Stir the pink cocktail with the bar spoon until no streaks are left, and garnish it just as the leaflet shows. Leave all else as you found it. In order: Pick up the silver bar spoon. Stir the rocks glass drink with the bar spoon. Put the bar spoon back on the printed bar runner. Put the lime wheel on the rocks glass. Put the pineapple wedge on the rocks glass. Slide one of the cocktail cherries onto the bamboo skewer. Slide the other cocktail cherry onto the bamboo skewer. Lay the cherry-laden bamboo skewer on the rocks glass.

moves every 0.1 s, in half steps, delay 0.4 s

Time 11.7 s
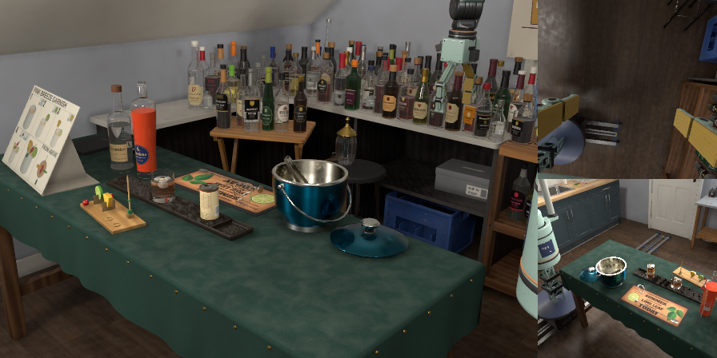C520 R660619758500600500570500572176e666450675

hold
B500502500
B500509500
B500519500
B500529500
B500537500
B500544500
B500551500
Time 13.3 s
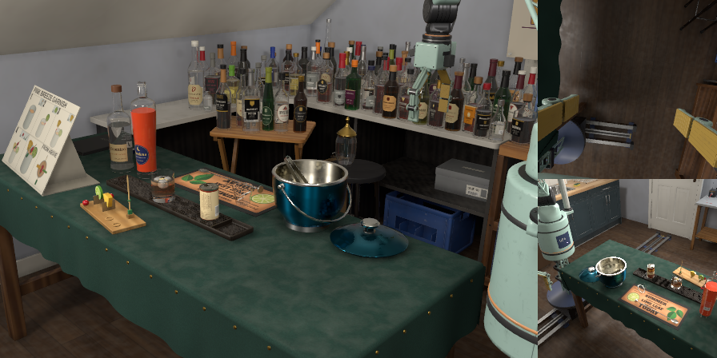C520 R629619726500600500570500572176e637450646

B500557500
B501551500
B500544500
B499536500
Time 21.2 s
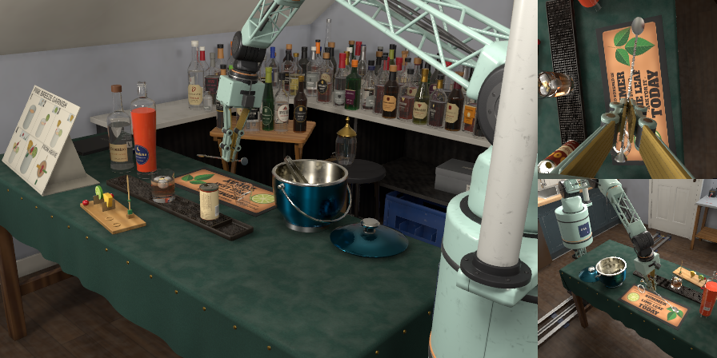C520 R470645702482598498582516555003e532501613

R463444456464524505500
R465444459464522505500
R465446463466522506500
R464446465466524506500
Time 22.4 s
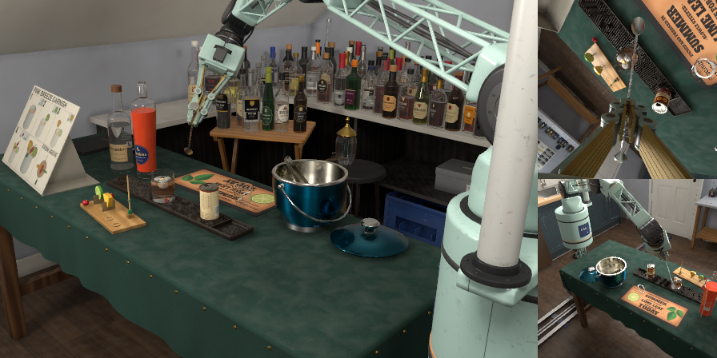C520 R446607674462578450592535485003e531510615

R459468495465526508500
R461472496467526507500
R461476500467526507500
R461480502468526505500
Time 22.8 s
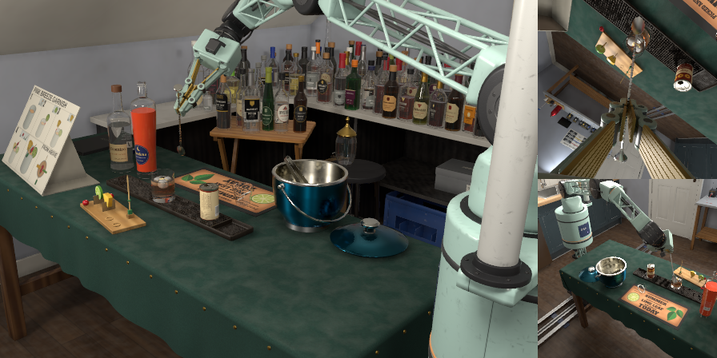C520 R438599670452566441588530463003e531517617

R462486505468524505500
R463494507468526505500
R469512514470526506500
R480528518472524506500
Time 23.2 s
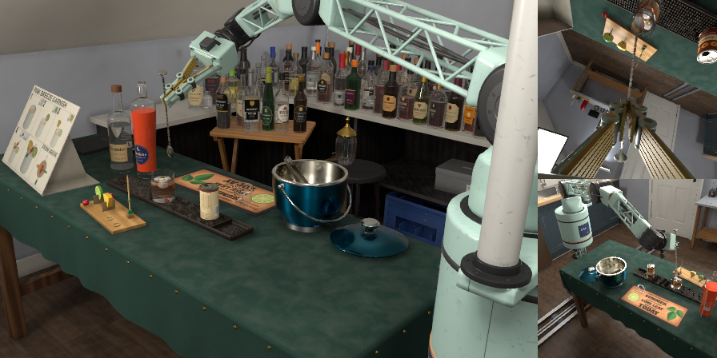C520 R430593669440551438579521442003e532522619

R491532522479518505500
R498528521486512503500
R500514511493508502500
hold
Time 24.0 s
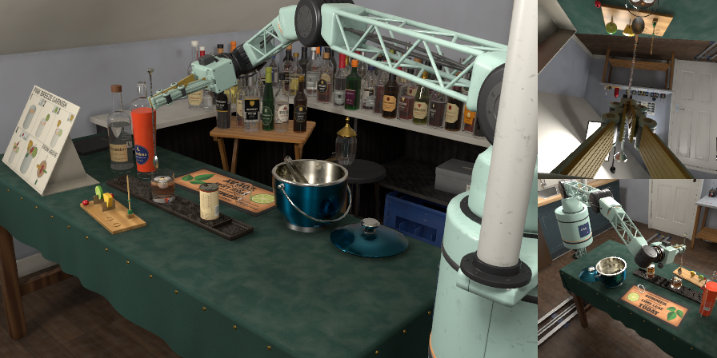C520 R421597674423528442560500420003e534534622

R497534501
R500528500
R502520501
R500516500
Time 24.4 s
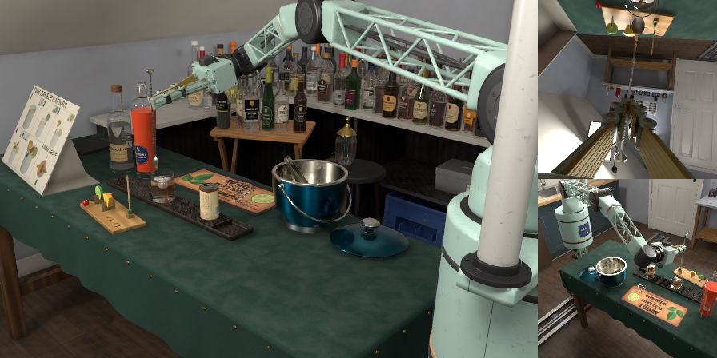C520 R421597674423529443560500420003e534533622

R500512500
R500508500
R500508500
R500508500
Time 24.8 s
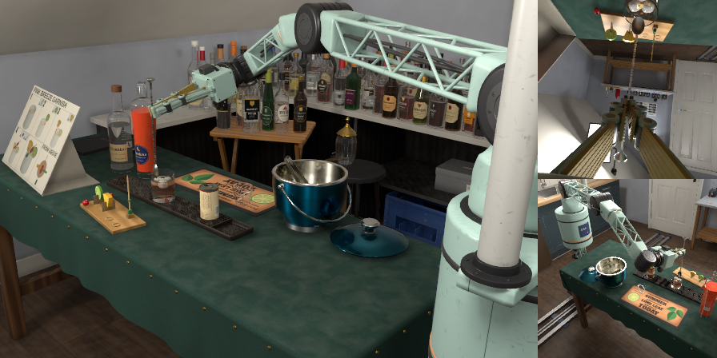C520 R421603674423528443560500420003e534539622

R500508500
R500506500
R500506500
R500508500
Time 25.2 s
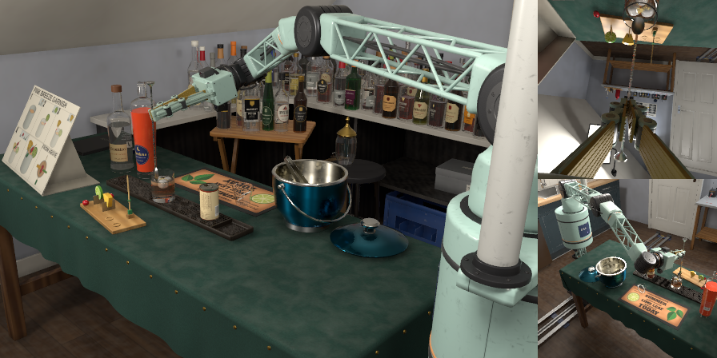C520 R421606674423528443560500420003e534540622

R500508500
R500508500
R500508500
R500508500
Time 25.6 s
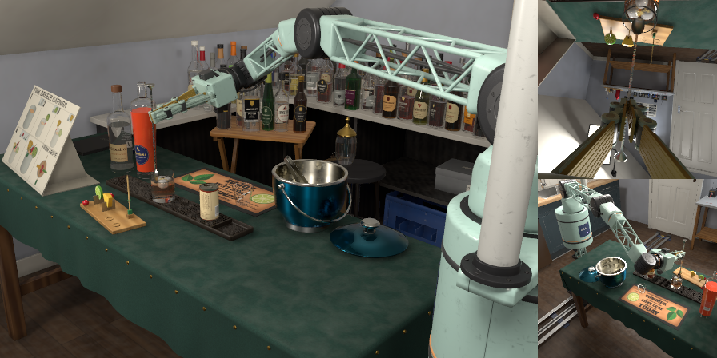C520 R421607674423528443560500420003e534542622

R500508500
R500508500
R500508500
R500508500
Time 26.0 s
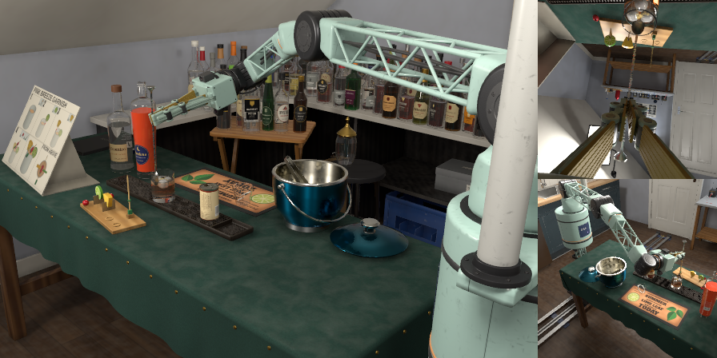C520 R421609674423528443560500420003e534543622

R500508500
R500508500
R500508500
R500506500
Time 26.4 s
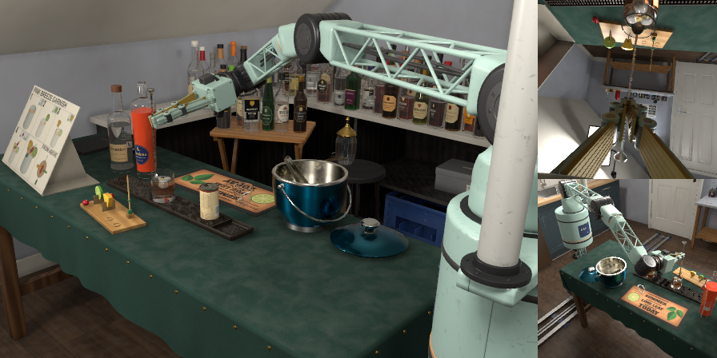C520 R421611674423528443560500420003e534545622

R500506500
R500508500
R499508502
R501508503
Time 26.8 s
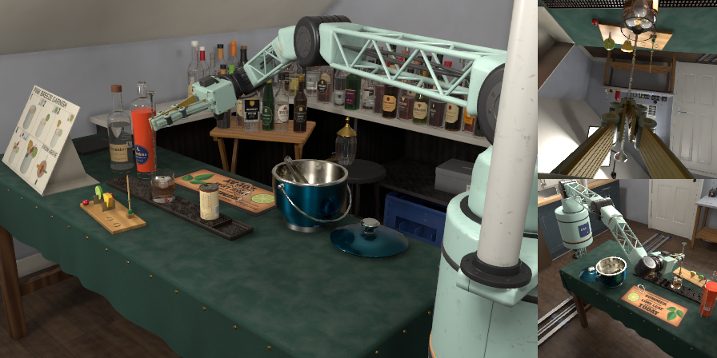C520 R421612674423528443560500420003e534546623

R502508501
R502508501
R500504500505498504500
R500502500509496505500
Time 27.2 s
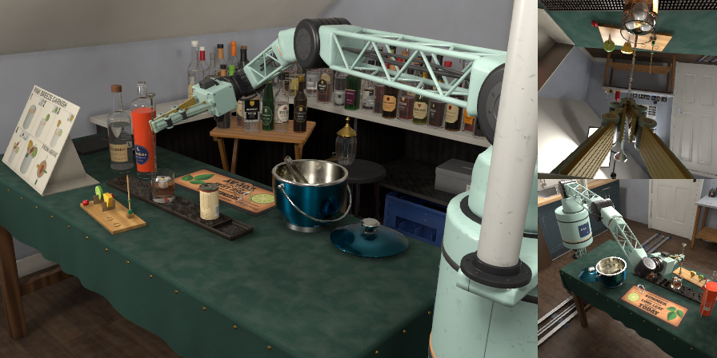C520 R421614674423528443560500420003e534548623

R500500500502500501500
R500500500493502495500
R500500500488504491500
R500502500490504492500
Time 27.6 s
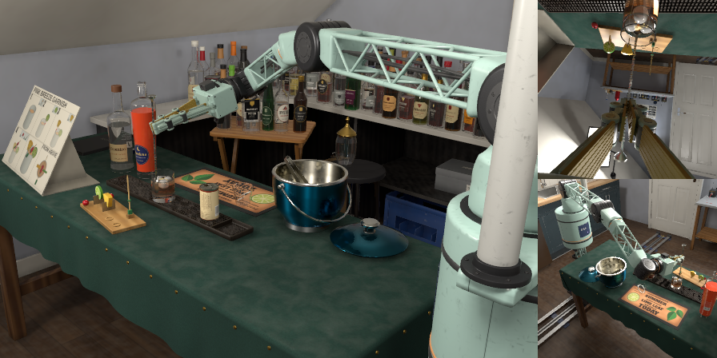C520 R421615674423528443560502420003e534550623

R500498500498500499500
R500498500507498505500
R500500500510496508500
R500500500510496508500
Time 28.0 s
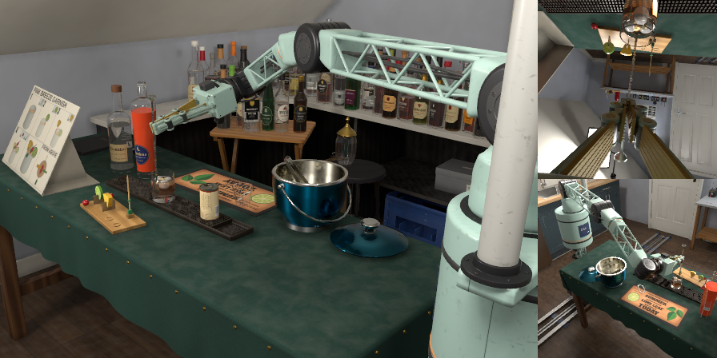C520 R421616674423529443559498420003e534550623

R499500502503500503500
R500500500493502495500
R501498498488504491500
R500500500490504492500
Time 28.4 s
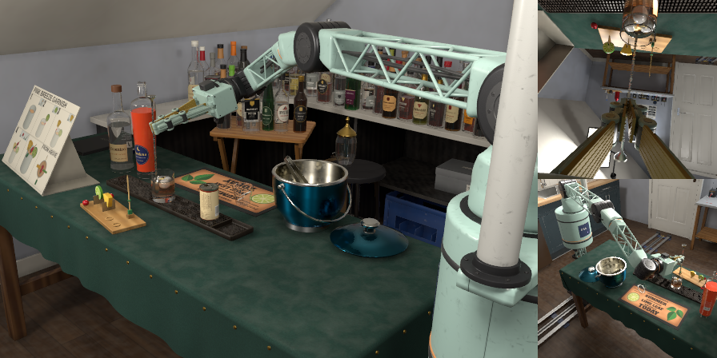C520 R421615674423528443560501420003e534550623

R500500500498500499500
R500500500507498505500
hold
hold
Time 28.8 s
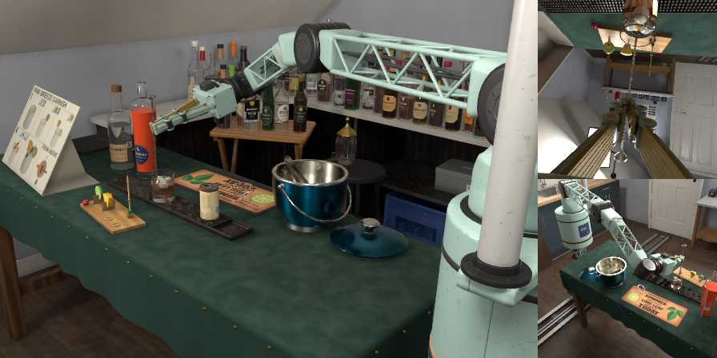C520 R421615674423528443560500420003e534550623

hold
hold
hold
R500500500505498504500
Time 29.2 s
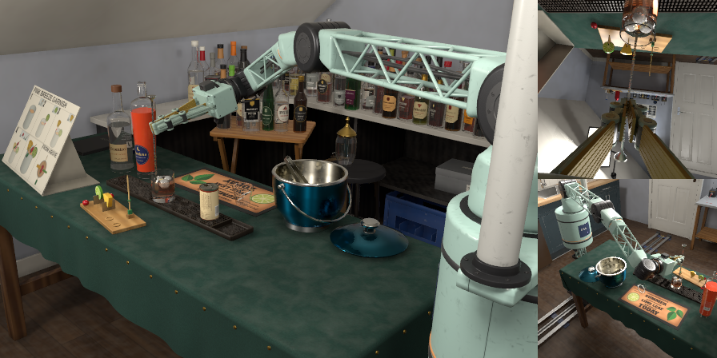C520 R421615674423528443560500420003e534550623

R500500500509496505500
R500500500502498501500
R500500500493502495500
R500500500488504493500
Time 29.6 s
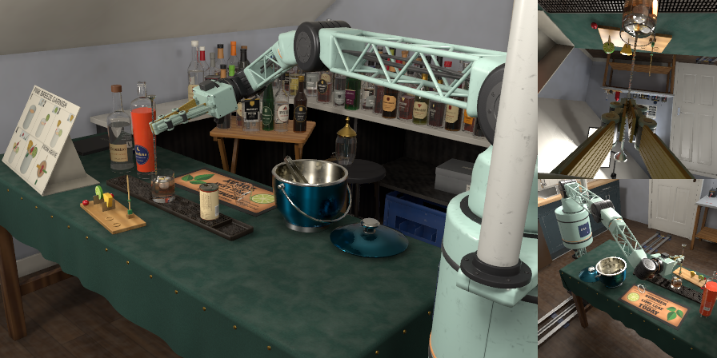C520 R421615674423528443560500420003e534549623

R500500500490504494500
R500500500498502499500
R500498500507498505500
R499500502512496509500
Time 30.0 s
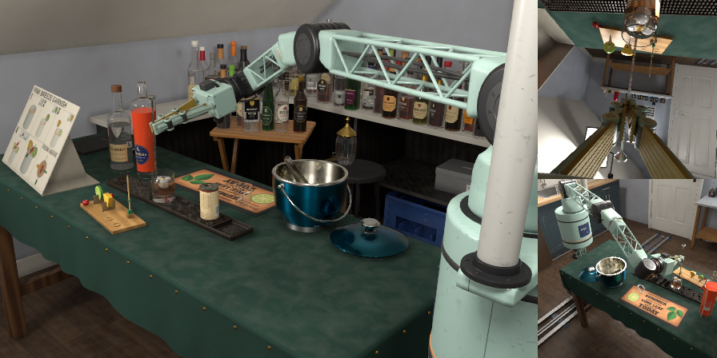C520 R421615674424529442561502421003e534550623

R500502500510496506500
R500500500501500503500
R500498500493504495500
R502500501488504491500
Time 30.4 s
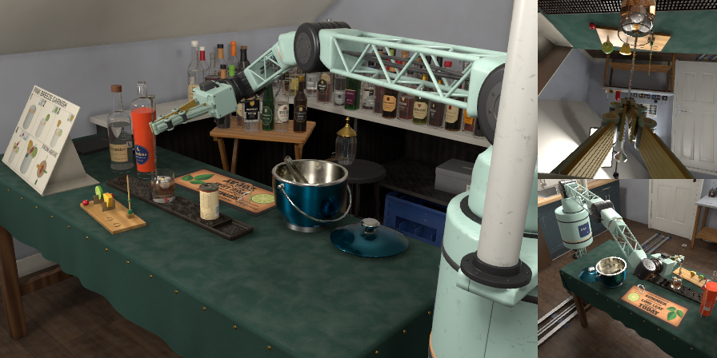C520 R421615674423528443559499420003e534550623

R501500498490502492500
R500500500498500499500
R500500500507498505500
R500500500512496509500
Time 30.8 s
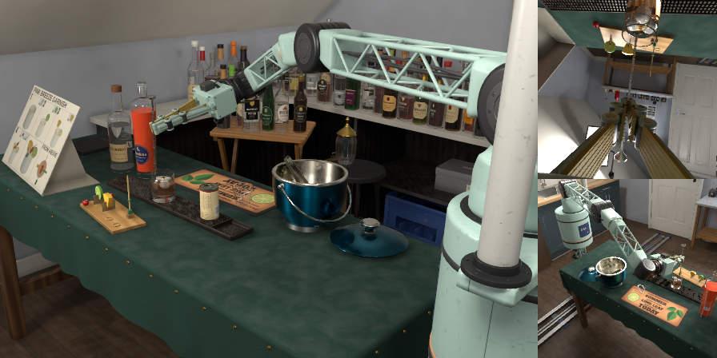C520 R421615674423528443560501420003e534550623

R500500500510496506500
R500500500502500501500
R500498500493502495500
R500500500488504491500
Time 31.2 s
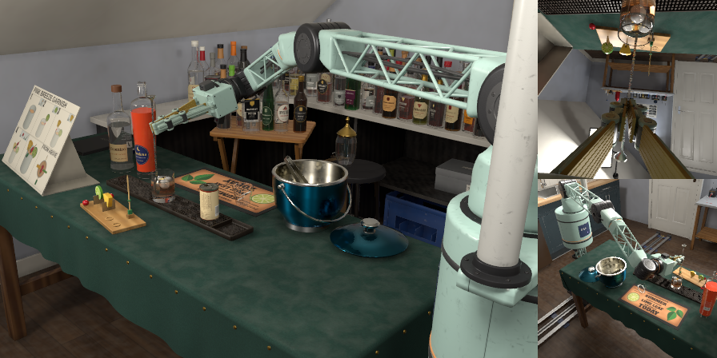C520 R421615674423528443560499420003e534550623

R500502500490504492500
R500500500498500499500
R499500502506498507500
R500500500512496509500
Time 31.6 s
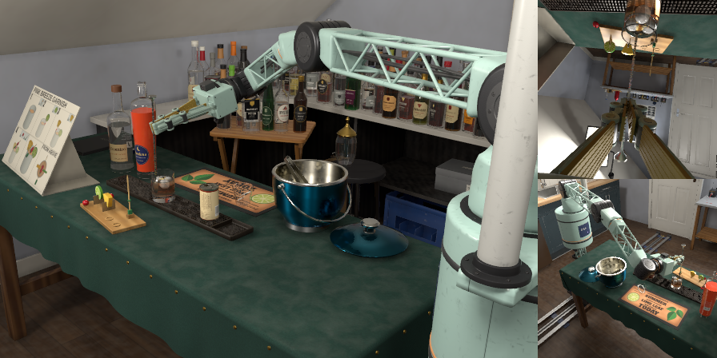C520 R421615674423528443560501420003e534550623

R500498500510496508500
R500498500502500501500
R500502500493502495500
R501500498488504493500
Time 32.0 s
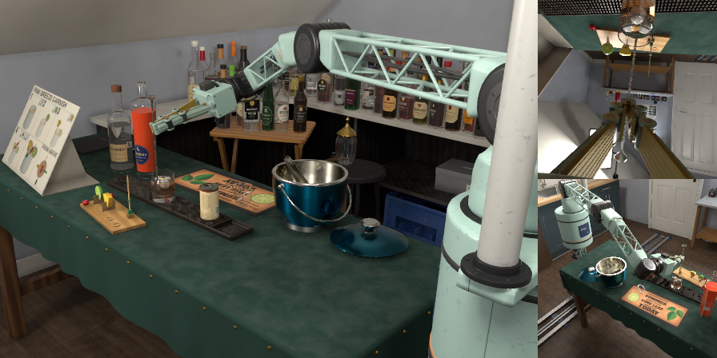C520 R421616674423528442560498420003e534551623

R499500502490504492500
R500498500498500499500
R500498500507498505500
R500500500512496509500
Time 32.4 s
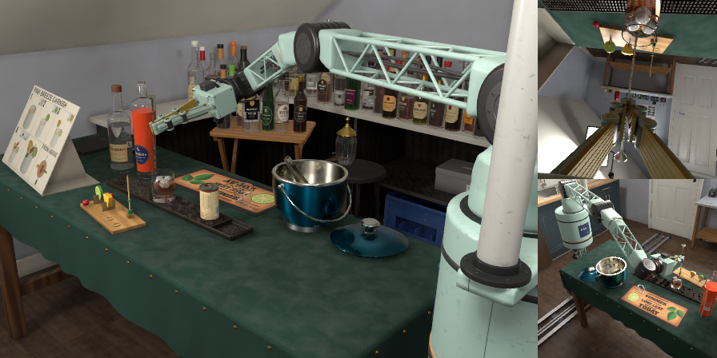C520 R421615674423528442560501420003e534550623

R500500500510496506500
R500500500502500501500
R500500500493502495500
R500500500490504492500
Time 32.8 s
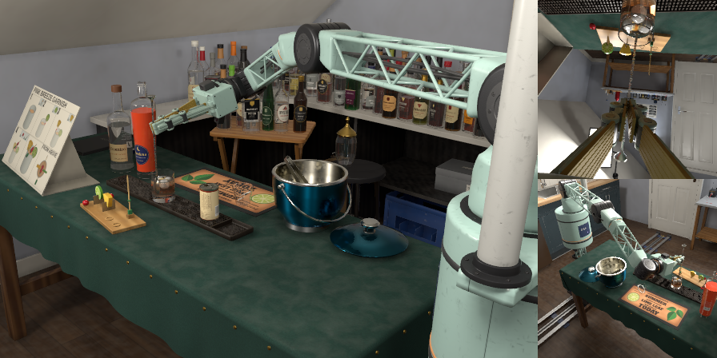C520 R421615674423528442559498420003e534550623

R500502500490504492500
R500500500496502499500
R500500500507498505500
R500500500512496509500
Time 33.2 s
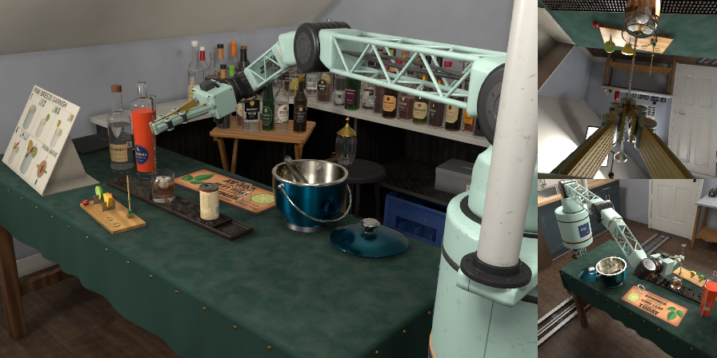C520 R421615674423528443560502420003e534550623

R500500500510496508500
R500500500502498501500
R500500500493502495500
R500498500488504493500
